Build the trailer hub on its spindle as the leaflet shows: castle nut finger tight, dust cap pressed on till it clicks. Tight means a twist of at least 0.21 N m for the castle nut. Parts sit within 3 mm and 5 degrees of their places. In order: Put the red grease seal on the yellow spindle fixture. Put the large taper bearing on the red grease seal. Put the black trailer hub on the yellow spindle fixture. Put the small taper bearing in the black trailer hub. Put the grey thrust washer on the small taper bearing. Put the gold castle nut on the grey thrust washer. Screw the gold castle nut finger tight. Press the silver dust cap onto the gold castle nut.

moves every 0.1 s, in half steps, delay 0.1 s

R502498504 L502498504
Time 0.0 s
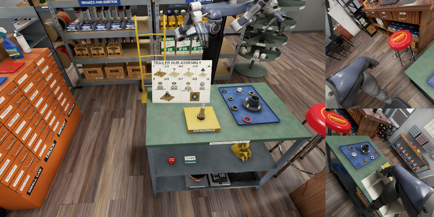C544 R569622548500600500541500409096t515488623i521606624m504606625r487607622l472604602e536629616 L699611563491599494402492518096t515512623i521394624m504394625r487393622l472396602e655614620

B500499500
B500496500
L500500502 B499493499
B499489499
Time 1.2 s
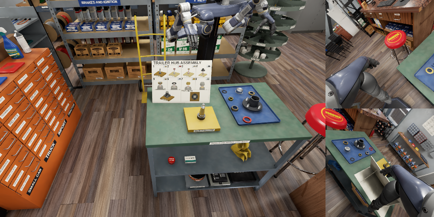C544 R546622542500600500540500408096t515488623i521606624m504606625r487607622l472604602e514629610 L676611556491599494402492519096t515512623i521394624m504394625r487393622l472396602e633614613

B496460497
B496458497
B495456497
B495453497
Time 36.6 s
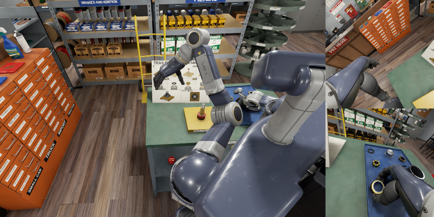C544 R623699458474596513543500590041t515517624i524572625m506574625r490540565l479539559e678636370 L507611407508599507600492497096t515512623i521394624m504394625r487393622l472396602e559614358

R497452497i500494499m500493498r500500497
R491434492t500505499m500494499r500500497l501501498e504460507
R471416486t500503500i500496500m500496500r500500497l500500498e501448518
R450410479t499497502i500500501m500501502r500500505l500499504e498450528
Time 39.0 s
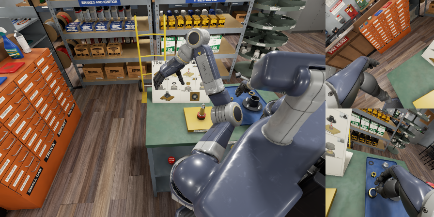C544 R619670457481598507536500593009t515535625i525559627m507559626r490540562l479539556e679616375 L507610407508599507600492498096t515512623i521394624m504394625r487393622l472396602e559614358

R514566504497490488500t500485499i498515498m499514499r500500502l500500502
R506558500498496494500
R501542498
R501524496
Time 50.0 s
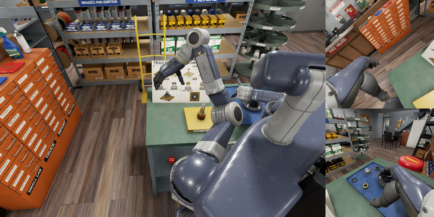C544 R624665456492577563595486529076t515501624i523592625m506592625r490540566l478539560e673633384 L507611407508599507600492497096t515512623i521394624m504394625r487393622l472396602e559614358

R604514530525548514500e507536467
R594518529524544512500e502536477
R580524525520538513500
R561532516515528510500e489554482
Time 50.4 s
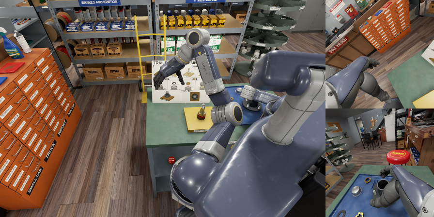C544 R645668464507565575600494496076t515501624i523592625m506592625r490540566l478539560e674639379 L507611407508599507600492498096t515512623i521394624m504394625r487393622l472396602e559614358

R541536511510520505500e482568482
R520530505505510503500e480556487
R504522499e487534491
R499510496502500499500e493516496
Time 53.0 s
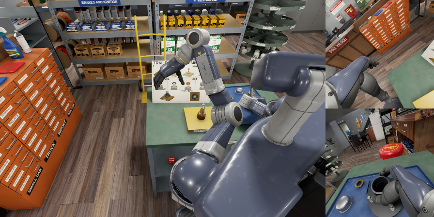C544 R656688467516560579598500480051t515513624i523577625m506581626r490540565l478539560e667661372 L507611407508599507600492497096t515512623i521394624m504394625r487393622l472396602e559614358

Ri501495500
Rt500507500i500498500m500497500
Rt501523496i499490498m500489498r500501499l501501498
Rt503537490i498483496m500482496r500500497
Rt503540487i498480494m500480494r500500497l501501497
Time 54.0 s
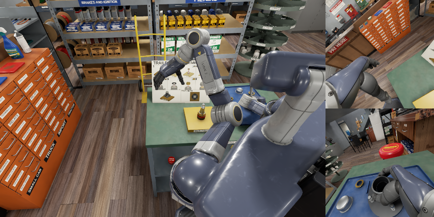C544 R656688468516560579598500480044t516517624i524572625m506580625r490541560l479540555e667661372 L507611407508599507600492497096t515512623i521394624m504394625r487393622l472396602e559614358

R499498496500500500500r500501497l500501498
hold
R501494496
R501488496r500501499l500501498
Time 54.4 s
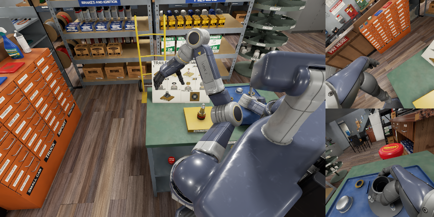C544 R656688468517560578598500479043t516517624i524572625m506580625r490542557l478541552e667661372 L507611407508599507600492497096t515512623i521394624m504394625r487393622l472396602e559614358

R501480496
R499470496
R498464494
R498466494e506486505
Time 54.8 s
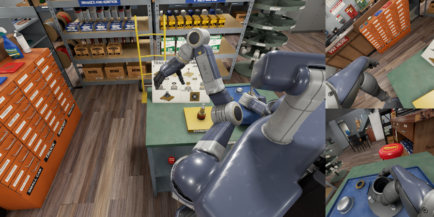C544 R656685468516560578598500480043t514517624i524571625m506579625r490543556l478542551e667660372 L507611407508599507600493497096t515512623i521394624m504394625r487393622l472396602e559614358

R497468490e506486505
R498476492e503494503
Re501498504
hold
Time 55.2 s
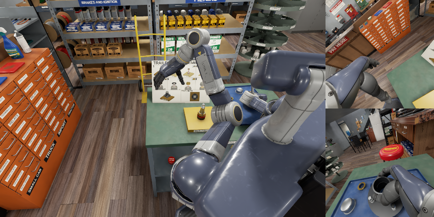C544 R656682467516560579598500480043t514517624i524571625m506579625r490543556l478542551e668659373 L507611407508599507600493497096t515512623i521394624m504394625r487393622l472396602e559614358

hold
hold
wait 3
R498488492t506540486i497481495m500478493
hold
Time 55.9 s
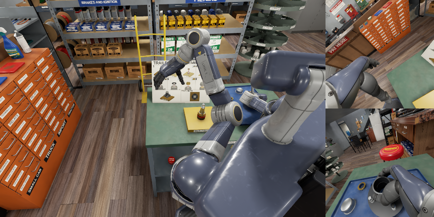C544 R656682468516559579598500480043t514517624i524571625m506579625r490543556l478542551e668659373 L507611407508599507600493497096t515512623i521394624m504394625r487393622l472396602e559614358

hold
hold
R498484494
R498478494
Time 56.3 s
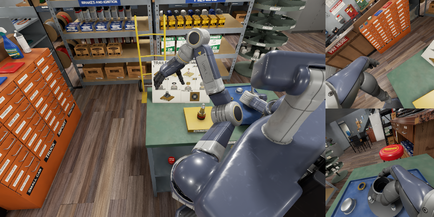C544 R656682467516559579598500480042t515518624i524571625m506579625r490543556l478542551e668659373 L507611407508599507600493497096t515512623i521394624m504394625r487393622l472396602e559614358

R498466492
R498456492
R496444493e508478512
R489438491498496501500e510474514
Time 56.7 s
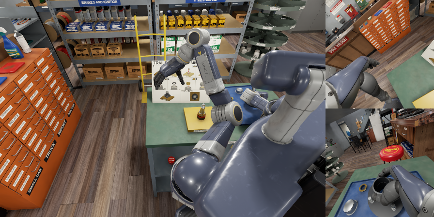C544 R656677467516559579598500480042t516518624i524571625m506578625r490543556l478542551e668657373 L507611407508599507600493497096t515512623i521394624m504394625r487393622l472396602e559614358

R475432486498490501500e512474511
R461430480500482500500e512474505
R445432474500476500500e511476503
R431440470500470500500e509482502
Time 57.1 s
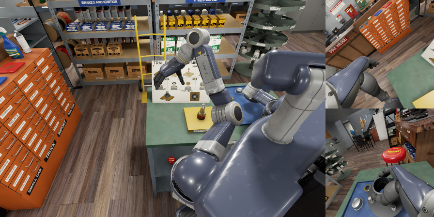C544 R650664466510560580599500487042t516518624i524571625m506578625r490543556l478542551e671652375 L507611407508599507600493497096t515512623i521394624m504394625r487393622l472396602e559614358

R422452468500466500500e508486500
R420462467500464500500e508490498
R420470467500464500500e504492501
R420474467500464500500e503492503
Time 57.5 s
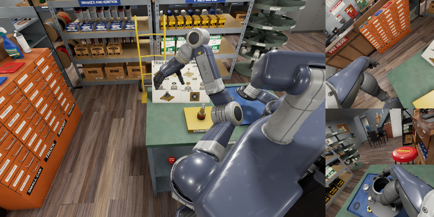C544 R633655460490560580599500513042t516518624i524571625m506578625r490543556l478542551e672649375 L507611407508599507600493497096t515512623i521394624m504394625r487393622l472396602e559614358

R420476469500464500500e502492506
R418478469498464501500e499496511
R418480467498464501500e498496515
R418480467500464500500t503539486e499494519
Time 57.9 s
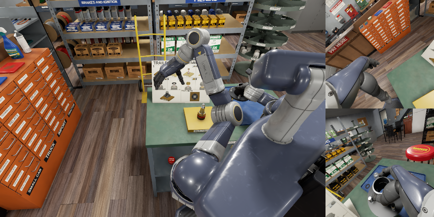C544 R615651454469560574592500539042t516518624i524571625m506578625r490543556l478542551e672648377 L507611407508599507600493498096t515512623i521394624m504394625r487393622l472396602e559614357

R420478469500464500500e496490524
R421476471500464500500e495490526
R421478471500464500500e492488529 L498498494
R418478469500464500500e489490534
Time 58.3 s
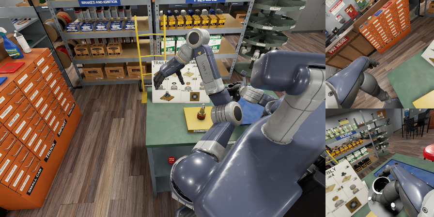C544 R596648447449560562578500563042t516518624i524571625m507578625r490543556l478542551e670647382 L507611407508599507600492497096t515512623i521394624m504394625r487393622l472396602e559614358

R418480469500464500500e486488537
R421482471500464500500e483488536
R425482472500466500500e481490535
R430484474500468500500e480492533
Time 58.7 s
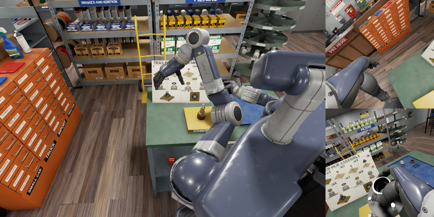C544 R577646441434559546557500582042t516518624i524571625m507578625r490543556l478542551e666645390 L507611407508599507600492497096t515512623i521394624m504394625r487393622l472396602e559614358

R439490476500472500500e481490528
R448494480500476500500e484490523
R460496484499482498500e487494520
R471500487499486498500e491502511
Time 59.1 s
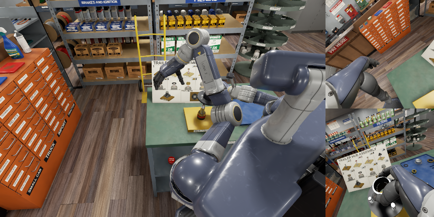C544 R561645436425559529536500593042t516518624i524571625m507578625r490543557l478542551e661643398 L507611407508599507600492497096t515512623i521394624m504394625r487393622l472396602e559614357

R485504490500492500500e496504501
R493504491e500502500
Re502502499
hold
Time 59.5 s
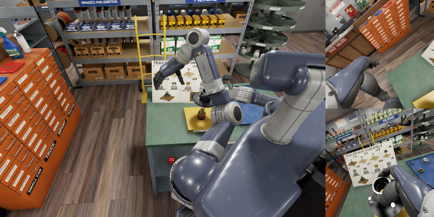C544 R557647435423559525532500595042t516518624i524571625m507578625r490543557l478542551e660645398 L507611407508599507600492497096t515512623i521394624m504394625r487393622l472396602e559614357

R503492495499500498500
Rt502539486m499479492
R501492496
hold
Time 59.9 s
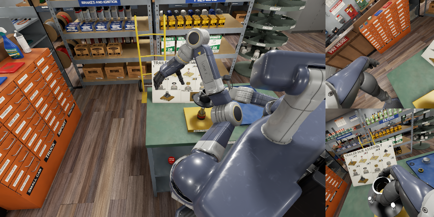C544 R557647435423559525532501595042t516518624i524571625m506578625r490543557l478542551e660645398 L507611407508599507600492497096t515512623i521394624m504394625r487393622l472396602e559614357

hold
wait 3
R503494495
hold
hold
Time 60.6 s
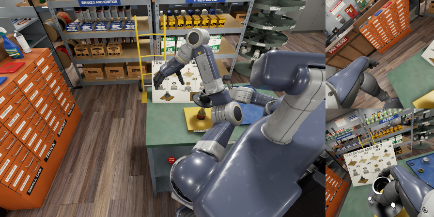C544 R557647435424559525532501595042t515518624i524571625m506578625r490543556l478542551e660645398 L507611407508599507600492497096t515512623i521394624m504394625r487393622l472396602e559614357

hold
R500494494501492498500
R498498494501484496500e523492479
R501502496500472494500e536480465
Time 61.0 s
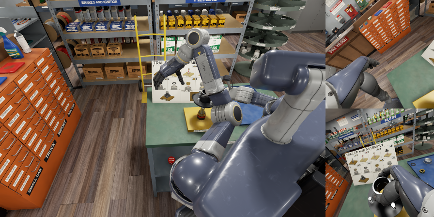C544 R557648435423560521526500597042t515518624i524571625m506578625r490543556l478542551e662645395 L507611407508599507600492497096t515512623i521394624m504394625r487393622l472396602e559614357

R499504496502462491500e544472458
R501504496502462493500e537466462
R498506494503468495500e528464475
R501522496501482498500
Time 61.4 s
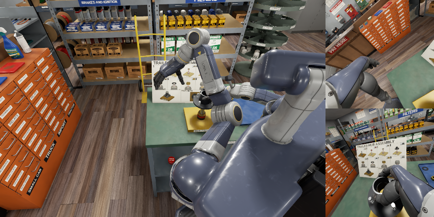C544 R557651434423563502501498600042t515518624i524571625m506578625r490543556l478542551e669641389 L507611407508599507600493497096t515512623i521394624m504394625r487393622l472396602e559614357

R501542496e503524480
R501552496e498538478
R500552494e496534478
R500546494501500498500e496532480
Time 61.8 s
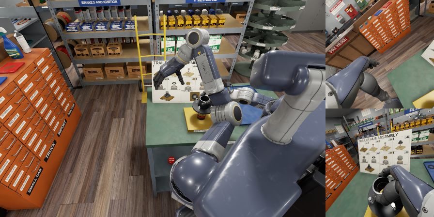C544 R556664434423564498496498600042t515518624i524571625m506578625r490543556l478542551e670648382 L507611407508599507600492498096t515512623i521394624m504394625r487393622l472396602e559614358

R500538494e496526485
R501530496t504540486m499480494e499516488
R503524495e497510490
R503516495e500508492
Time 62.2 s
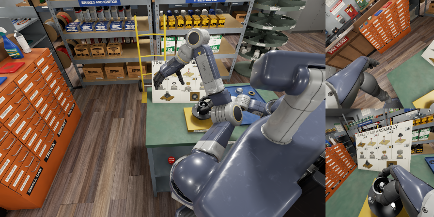C544 R556673434423564499496498600042t515518624i523571625m506578625r490543557l478542551e669653379 L507611407508599507600492497096t515512623i521394624m504394625r487393622l472396602e559614357

R498516494t502531491i499486496m500485495r500500499e499504498
R501510496t501511498i500495499m500495499r500500499
R504500499500500500500t500499500i500501500m500501500r500500501
R504500499500500500500t500498500i499502500m500502500r500500501
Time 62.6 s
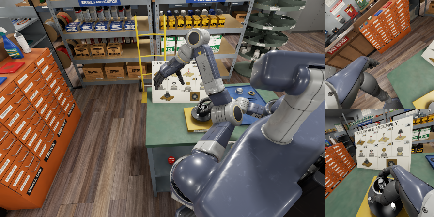C544 R556676434423564499496497600044t516517624i524572625m506579625r490544556l478542551e668655377 L507611407508599507600492497096t515512623i521394624m504394625r487393622l472396602e559614357

Rt500498500i499503500m500503500
Rt500497500i500504500m500504500
Rt499489500i500514500m500511500r500499502l501498504
Rt499484500i500517500m500513500r500497504l500499503
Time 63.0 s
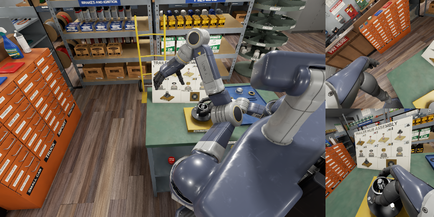C544 R557676434423564499496497600057t516510624i524579626m506585626r490543558l478541552e669654377 L507611407508599507600493497096t515512623i521394624m504394625r487393622l472396602e559614358

Rt499490500i500512500m500508500r500499503l501498506
Rt500497500m500501500r500497504l500500503
Rt500502500r500498504l500500503
Rl500500502
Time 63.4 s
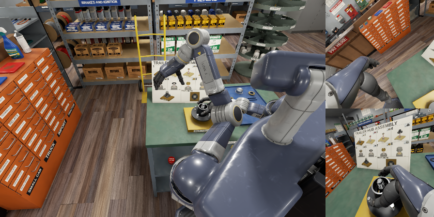C544 R557676434423564499496498600075t515502624i524591626m506592626r490539563l478540557e669654377 L507611407508599507600492497096t515512623i521394624m504394625r487393622l472396602e559614358

R499490496r500500502
R499476496r500501502
R501456498r500501502l501500501
R507438502499504498500r499501503
R527432513497512497500r499500501e514446521
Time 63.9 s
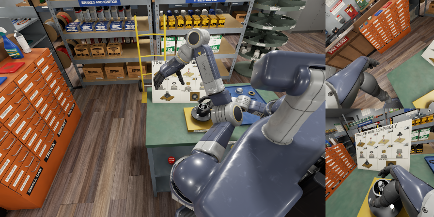C544 R557669434423564499497498600075t515502624i524591626m506592626r490540566l479540559e670649380 L507611407508599507600492497096t515512623i521394624m504394625r487393622l472396602e559614358

R551434525494522495500t500504500i500497500m500496500
R578454538491534492500t500505500i500492500m500495500r500500499
R593478548489542491500t500505500i500496500m500495500e520460482
R598498553487544489500t500505500i500497500m500495500e515466485
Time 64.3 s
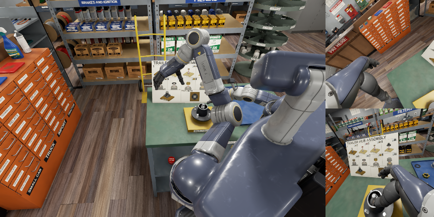C544 R568658441426567509513502599068t515505624i524588626m506589626r490540566l479540559e674641380 L507611407508599507600492497096t515512623i521394624m504394625r487393622l472396602e559614358

R598510553487544489500t500504500i500497500m500496500e513478486
R598518553488544489500t500509500i500495500m500495499r500500499e506486492
R598520553488544489500t500502500i500498500m500498500r501500500e504486499
R598520553488544489500t501510499i500496499m500494499r500500499e500484508
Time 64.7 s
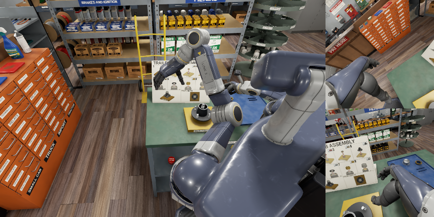C544 R591661454438574525546509588057t515511624i523583626m506583625r490540566l479540559e676635376 L507611407508599507600492497096t515512623i521394624m504394625r487393622l472396602e559614358

R598520553488544489500t500497500i500501500m500501500r500500501e495482518
R597520553488544489500e493484525
R597518553488544489500e490486530
R595520554488544489500t500498500e487486535
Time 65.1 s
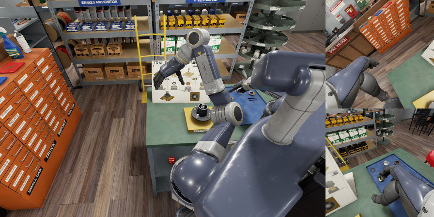C544 R614666467455582536574512567054t515513624i524582626m506582625r490540566l479540559e676631379 L507611407508599507600492497096t515512623i521394624m504394625r487393622l472396602e559614358

R597520555488544489500e481486543
R597520555488544487500r500500499e480486545
R597520553488544487500e473486551
R595522554488544489500e466494556
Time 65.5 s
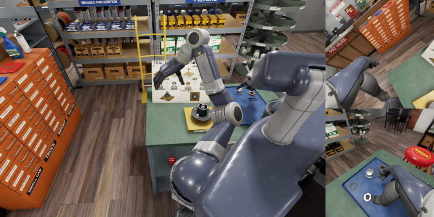C544 R636671480475588540592510537057t515511624i524583626m506583625r490540566l479540559e673628388 L507611407508599507600492497096t515512623i521394624m504394625r487393622l472396602e559614358

R593526554488544489500e459498560
R585532550489540491500e453502561
R575534543491534490500e450504558
R555540532493526491500
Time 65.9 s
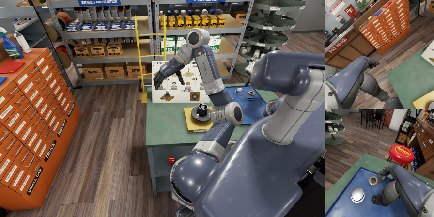C544 R660679494496594535600504501057t515511624i524583626m506583625r490540566l479540559e661628403 L507611407508599507600493497096t515512623i521394624m504394625r487393622l472396602e559614358

R537542521496518495500
R519534509
R504524501499502498500
hold
